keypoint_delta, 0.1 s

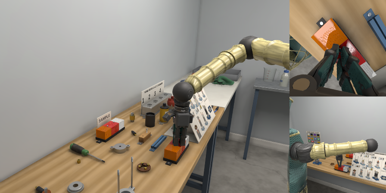R 167 500 917, 0 100 1, -10 -1 100, 8. Camera 1435, 1 31 95, 100 -3 0

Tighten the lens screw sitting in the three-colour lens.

R498500495488500504510501492
